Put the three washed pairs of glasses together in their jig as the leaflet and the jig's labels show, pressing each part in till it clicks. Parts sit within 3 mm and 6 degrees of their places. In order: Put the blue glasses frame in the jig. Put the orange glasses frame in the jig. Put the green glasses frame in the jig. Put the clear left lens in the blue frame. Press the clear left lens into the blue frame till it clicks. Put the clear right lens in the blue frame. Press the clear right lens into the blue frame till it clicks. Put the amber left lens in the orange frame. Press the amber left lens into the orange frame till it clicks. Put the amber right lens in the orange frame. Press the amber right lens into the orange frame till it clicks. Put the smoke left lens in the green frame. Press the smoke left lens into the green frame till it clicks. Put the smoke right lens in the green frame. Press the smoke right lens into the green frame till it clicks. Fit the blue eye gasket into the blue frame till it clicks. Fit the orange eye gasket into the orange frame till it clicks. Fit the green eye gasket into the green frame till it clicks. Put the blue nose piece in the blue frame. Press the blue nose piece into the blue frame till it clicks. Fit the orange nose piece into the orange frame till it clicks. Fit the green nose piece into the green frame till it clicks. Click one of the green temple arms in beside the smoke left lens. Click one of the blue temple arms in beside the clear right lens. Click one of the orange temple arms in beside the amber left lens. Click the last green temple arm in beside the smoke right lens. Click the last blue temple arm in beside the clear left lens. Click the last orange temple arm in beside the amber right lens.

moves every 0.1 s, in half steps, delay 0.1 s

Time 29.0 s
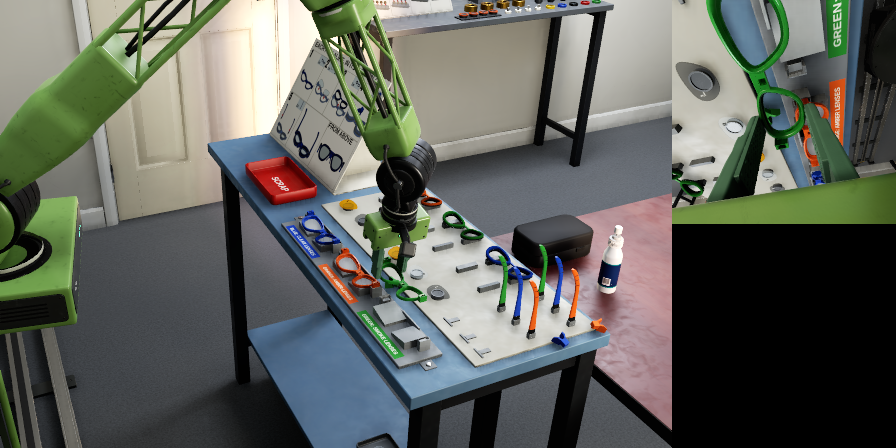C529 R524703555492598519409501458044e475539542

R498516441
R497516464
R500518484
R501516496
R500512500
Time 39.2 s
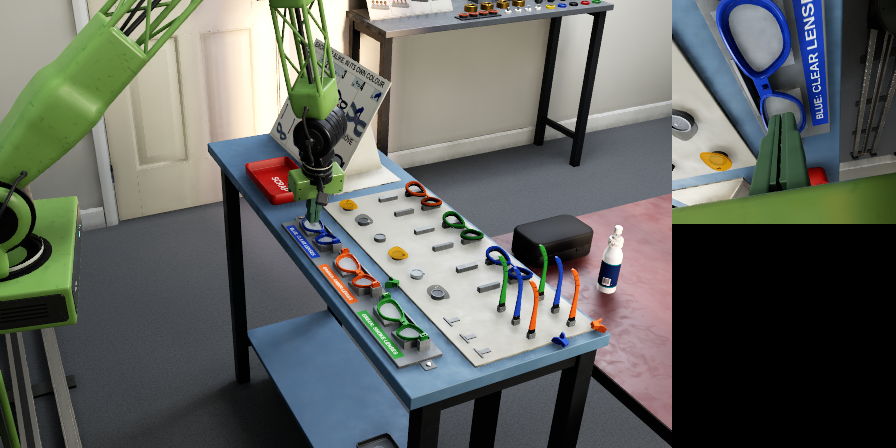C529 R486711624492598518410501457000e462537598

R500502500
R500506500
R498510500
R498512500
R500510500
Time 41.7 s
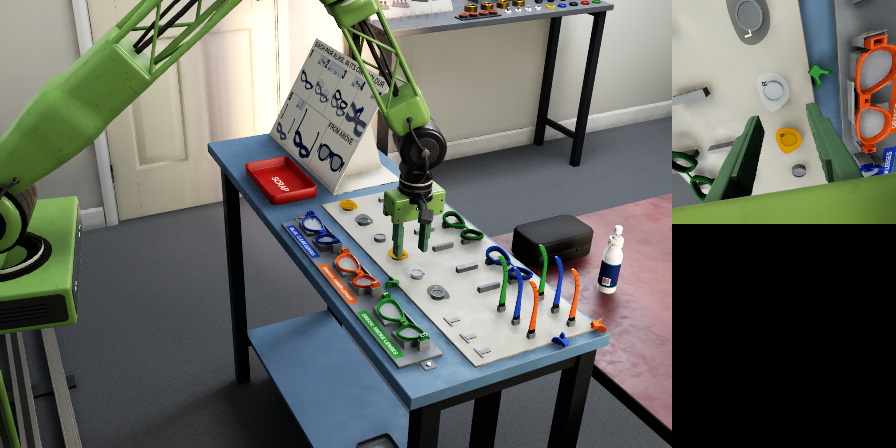C529 R539704579499600501409500458047e478544567

R514518490498500499500
R503516497
R498512500
R500508500
R500506500
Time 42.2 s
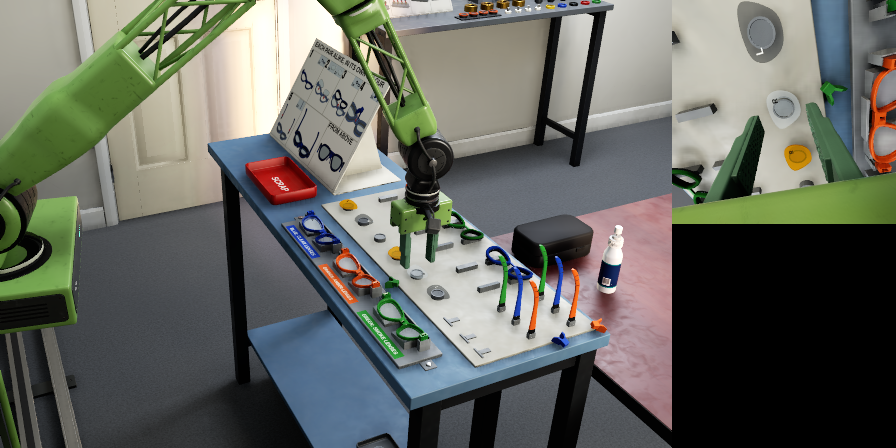C529 R541708577500600500409500458047e480547567

hold
hold
hold
R500514500
R500526500
R502528500
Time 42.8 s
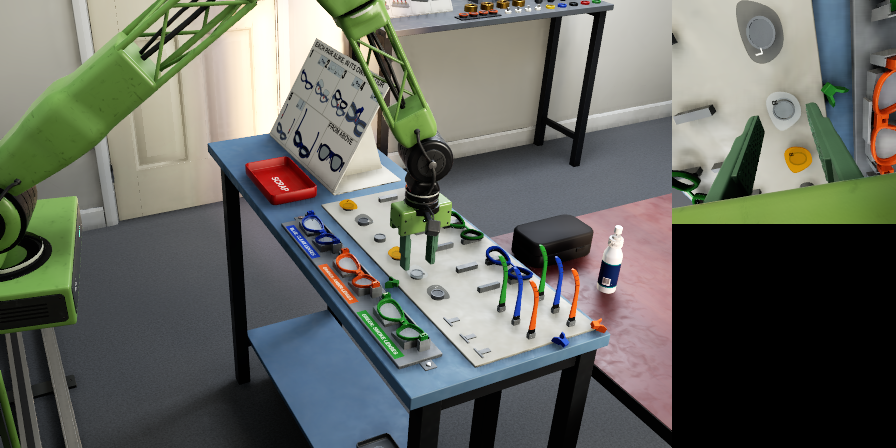C529 R540710578500600500409500458047e482549567

R500518500
hold
R500504500
R500500500500502500484
hold
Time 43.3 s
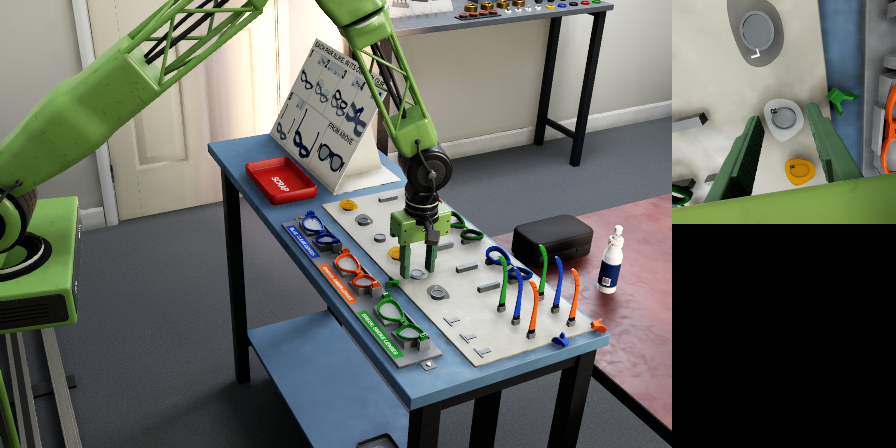C529 R541714578500600500409500458047e483550568

hold
hold
hold
hold
R500500500500500500492
hold
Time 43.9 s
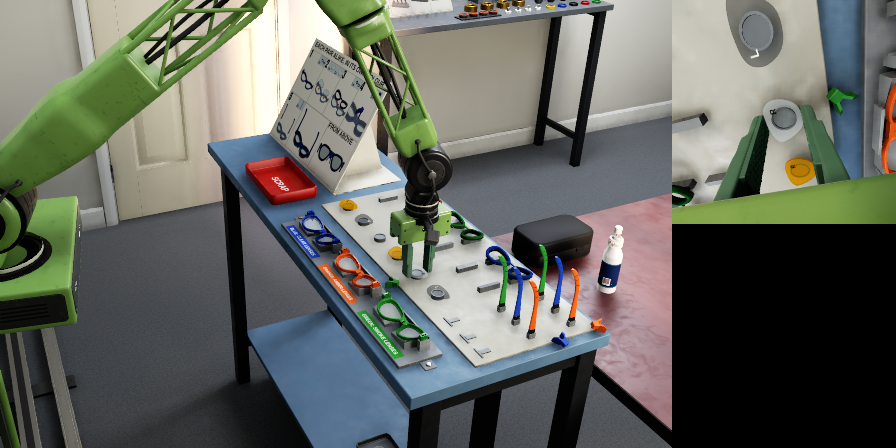C529 R541714578500600500409500458036e483550568

hold
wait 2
R496484501
R491468506498500499500
R469462518495500497500
R448468531493500498500
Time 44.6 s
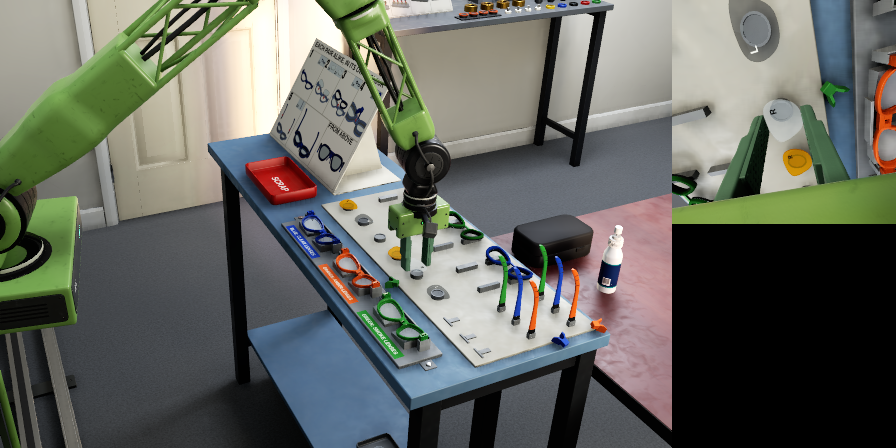C529 R538709579501600499409500458036e479545569

R428474544493500498500
R416480553493500498500
R409488557491500498500
R408492555491502496500
R410498555491502496500
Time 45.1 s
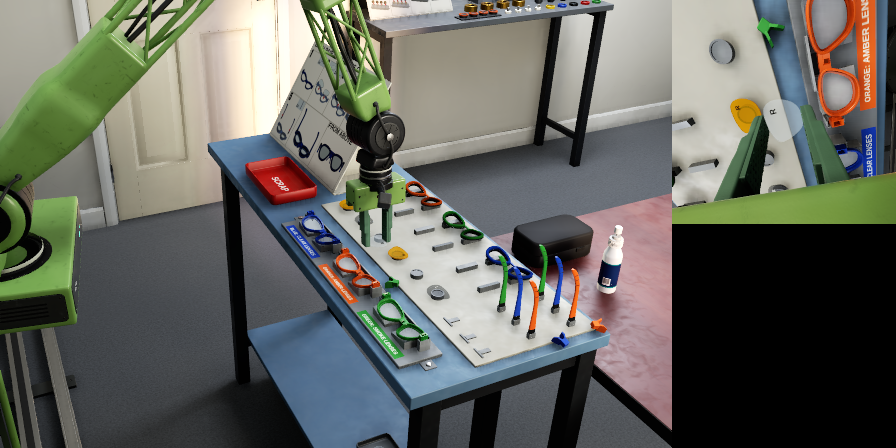C529 R515704593505600491409501459036e466536583

R412500554493500498504
R422504550493500498500
R431508539493500498500
R453516528493502498500
R473518517496502499500
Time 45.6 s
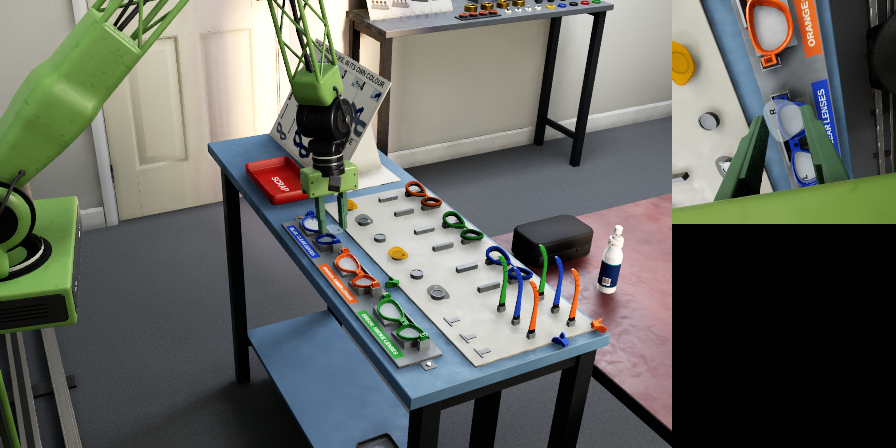C529 R496705605508598484409501459036e458533598

R487518507
R496514501498500500500
R500508500
hold
hold
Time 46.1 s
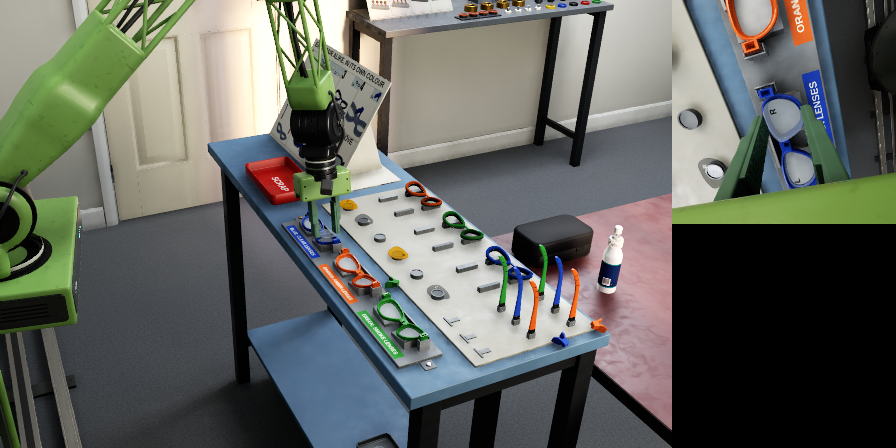C529 R495708606508598483409500460036e459536601

R500500500
R500502500
R500506500
R500508500
R500510500
R500508500
